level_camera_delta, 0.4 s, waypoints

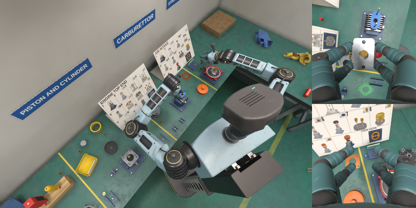R 354 892 829, -42 67 61, 82 0 57, 32, tips 19 -24 131, 19 24 131, -19 24 131, -19 -24 131. L 114 870 515, 16 94 31, 85 3 -53, 35, tips 19 25 130, 19 -26 130, -19 -22 129, -19 21 129. Base. Camera 1144, 0 90 44, 100 0 0

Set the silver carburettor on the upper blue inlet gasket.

R500500500500500500501t500500500i500501500m500500500r500500500 L544505519501516501485t500483494i500529487m501519494r501480493 B500500500
